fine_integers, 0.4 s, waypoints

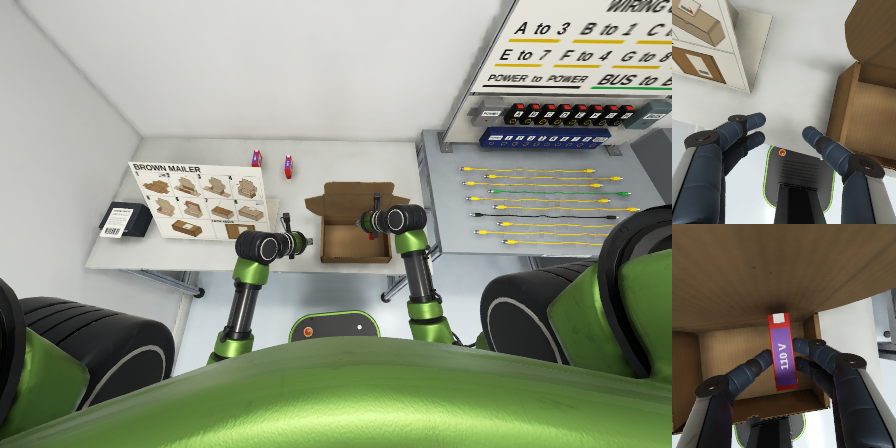R 438 -160 913, 36 -14 -92, -12 -99 10, 17, tips 0 -18 145, 12 15 146, -12 15 146. L 389 110 922, 37 11 -92, 4 -99 -10, 40, tips 0 29 145, 12 -28 146, -12 -28 147. Base. Camera 92 -5 1678, 42 -4 -91, -8 -100 0
43756,-15951,91336,29613,-1551,5703,1661,0,-1833,14493,1152,1540,14650,-1151,1536,14618,38923,10998,92245,-29786,-358,-5778,3999,0,2899,14526,1152,-2816,14644,-1151,-2804,14652,0,0,0

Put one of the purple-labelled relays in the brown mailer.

43725,-16000,83840,29616,-1556,5710,202,0,-295,13890,1151,326,14217,-1151,331,14204,38914,10941,92266,-29765,-356,-5815,4016,0,2948,14482,1151,-2807,14649,-1151,-2866,14668,-37,0,-1
